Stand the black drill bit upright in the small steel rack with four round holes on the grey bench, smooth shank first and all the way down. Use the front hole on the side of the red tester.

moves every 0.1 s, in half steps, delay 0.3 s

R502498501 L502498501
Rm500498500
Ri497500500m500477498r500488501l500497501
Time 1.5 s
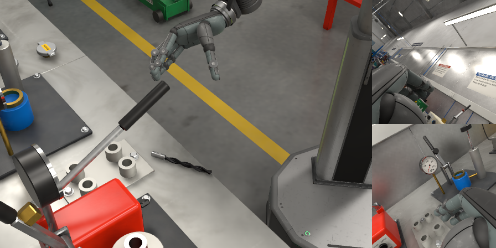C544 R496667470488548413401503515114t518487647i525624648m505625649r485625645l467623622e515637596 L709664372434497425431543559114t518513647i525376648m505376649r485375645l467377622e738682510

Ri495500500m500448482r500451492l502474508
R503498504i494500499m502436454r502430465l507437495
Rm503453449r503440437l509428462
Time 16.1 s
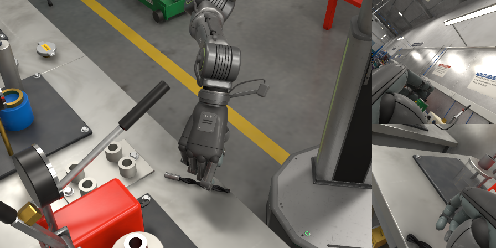C544 R511703425505600498467500406023t519527628i520585630m507552588r489548578l475546571e512662536 L709664373434497425432543559114t518513647i525376648m505376649r485375645l467377622e738682510

R515532488
R515540488500500500500i500495500
R514544489i500495500
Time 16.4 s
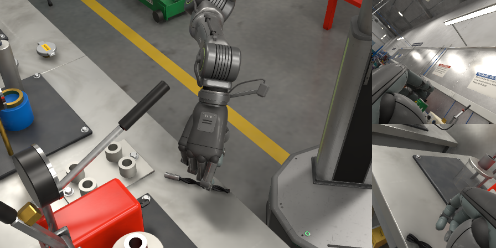C544 R511703425505600498467500406023t519528628i520584630m507552588r489548578l475546571e512662536 L709664373434497425432543559114t518513647i525376648m505376649r485375645l467377622e738682510

R510544494t500501500
R508538497t500502500
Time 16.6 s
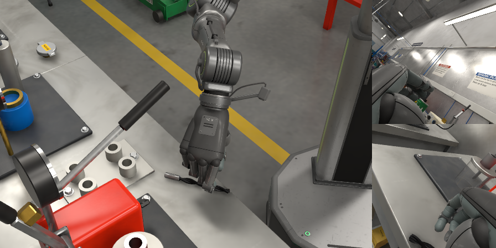C544 R512705424505600498467500406017t520531628i521581630m507552588r489548578l475546571e514664535 L709664372434497425432543559114t518513647i525376648m505376649r485375645l467377622e738682510

R504530500t500500499i500499500
Rt500502499i500496499m500500499r500500499
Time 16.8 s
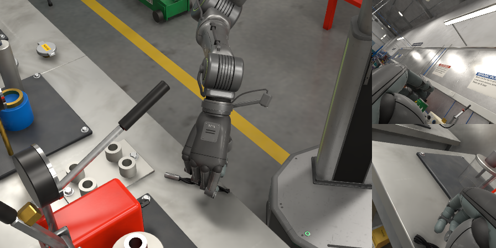C544 R513709423505600498467500406015t520532628i521578630m507551588r489548578l475546571e517666534 L709664372434497425432543559114t518513647i525376648m505376649r485375645l467377622e738682510

R501508503t501500500i500499500m500501500r500500501
Rt501500500
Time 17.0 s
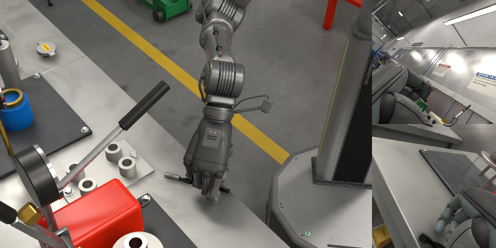C544 R513712422505600498467500406013t520533628i521577630m507551588r489548578l475546571e519668534 L709664372434497425432543559114t518513647i525376648m505376649r485375645l467377622e738682510

Rt500503499i500497499m500501499r500500499l500500499
Rt500505499i501495499m500500496r500500496l500500497
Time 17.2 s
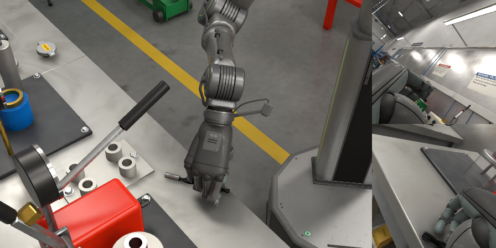C544 R514714422505600498467500406012t520534627i521576629m507551588r489548578l475546571e520669534 L709664372434497425432543559114t518513647i525376648m505376649r485375645l467377622e738682510

Rl501500497
Rm500500496r500500496l501501497
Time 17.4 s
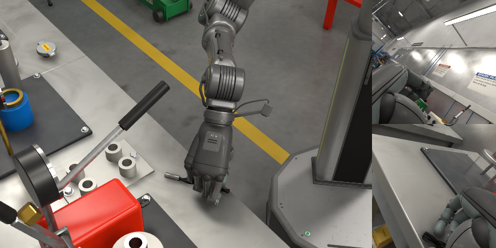C544 R514714422505600498467499406011t521535627i521575629m507552587r489548579l475546571e521669534 L709664373434497425431543559114t518513647i525376648m505376649r485375645l467377622e738682510

Rt500503500i500497500m500500496r500500497l501501497
Rt500503500i500497500r500500497
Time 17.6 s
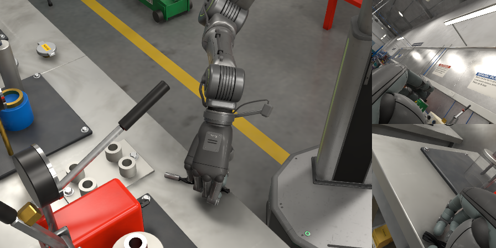C544 R514714422505600498467500406006t521538626i522572628m507552585r489548576l475546569e521669534 L709664372434497425431543559114t518513647i525376648m505376649r485375645l467377622e738682510

Rt500503500i500497500m500500496r500500497l500500497
Rt500504500i500497500m500500496r499501497l500500497
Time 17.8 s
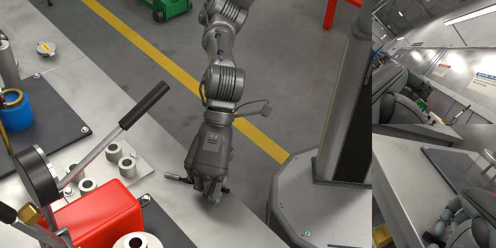C544 R514714422505600498467500406004t521539626i522570628m507552582r489548574l475547567e521669534 L709664372434497425431543559114t518513647i525376648m505376649r485375645l467377622e738682510

Ri501496499r499501497
Rt501504499m500501497r500501497l500501498
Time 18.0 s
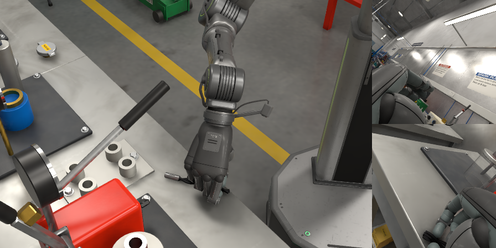C544 R514714422505600498467500406002t521541626i522569627m507552580r489548572l475547565e521669534 L709664373434497425431543559114t518513647i525376648m505376649r485375645l467377622e738682510

Ri501496499l500501498
Rm500502498r500501498
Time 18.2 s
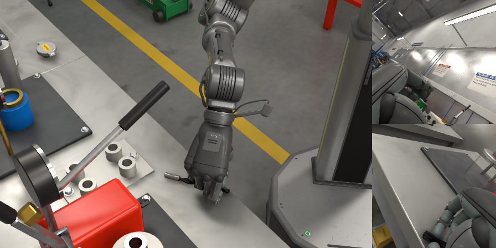C544 R514714422505600498467500406000t521542626i522568628m507552577r488548570l475547563e521669534 L709664373434497425431543559114t518513647i525376648m505376649r485375645l467377622e738682510

Rt500504499i500496499r499502498l500501499
hold
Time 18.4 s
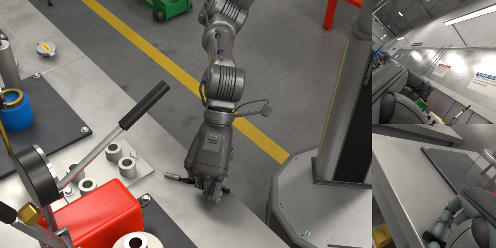C544 R514714422505600498467500406000t521542626i522568628m507552576r488548569l475548562e521669534 L709664373434497425431543559114t518513647i525376648m505376649r485375645l467377622e738682510

hold
R501492503
R501484503
R501468503503500504500
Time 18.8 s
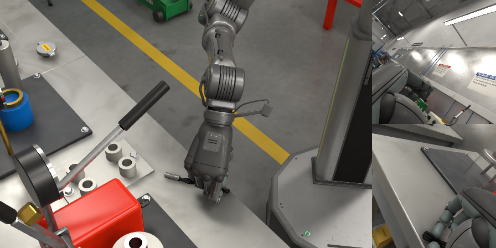C544 R514714422505600498467500406001t521542627i522568628m507554574r488550567l474549561e521669534 L709664373434497425431543559114t518513647i525376648m505376649r485375645l467377622e738682510

R501454503503500508500t501505498i501495498r500501499l500501500
R501440503505500516500
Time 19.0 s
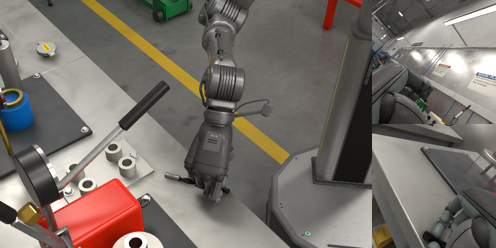C544 R514714422505600498467500406001t521542627i522568628m507554574r488550567l474549561e521669534 L709664372434497425431543559114t518513647i525376648m505376649r485375645l467377622e738682510

R501428503509500522500
R499416502511500531500
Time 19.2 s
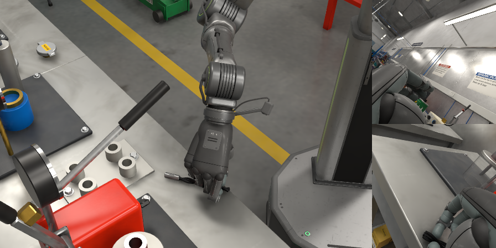C544 R514712422504600498467500406001t521542627i522568629m507554574r488550567l474549561e520668534 L709664372434497425432543559114t518513647i525376648m505376649r485375645l467377622e738682510

R497408501514500534500
R492402503514500539500
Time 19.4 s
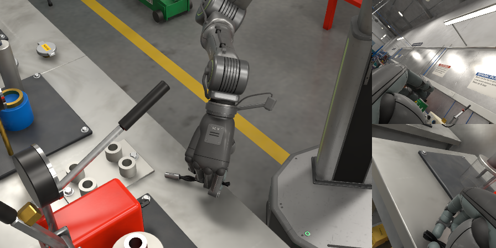C544 R513708423500600500467500406001t521542627i522568629m507554574r488551566l474550561e519668533 L709664372434497425432543559114t518513647i525376648m505376649r485375645l467377622e738682510

R488402505514500539500
R486406509514500539500
